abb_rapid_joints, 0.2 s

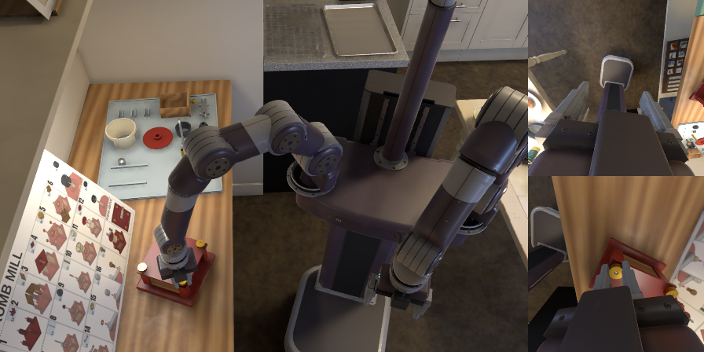R joints 46 40 36 83 1 20 -82, 335 -471 109, 1 0 -100, 57 -82 1, 23. L joints -25 7 16 117 0 40 25, 346 56 336, 0 0 -100, 0 -100 0, 94. Torso joints 880. Base. Camera 819 -92 1292, -60 -18 -78, -29 96 0
T_ROB_R: MoveAbsJ [46.1,40.5,36.5,83.0,1.3,19.5,-82.1], vmax, fine, tool0;
T_ROB_R: g_MoveTo 23.5;
T_ROB_L: MoveAbsJ [-24.8,6.8,15.9,116.9,0.1,40.4,24.7], vmax, fine, tool0;
T_ROB_L: g_MoveTo 94.0;
Set_torso [879.6];
Set_base [0.0,0.0,0.0];

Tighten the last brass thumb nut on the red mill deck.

T_ROB_R: MoveAbsJ [46.0,40.7,36.1,83.2,0.6,19.4,-54.3], vmax, fine, tool0;
T_ROB_R: g_MoveTo 18.7;
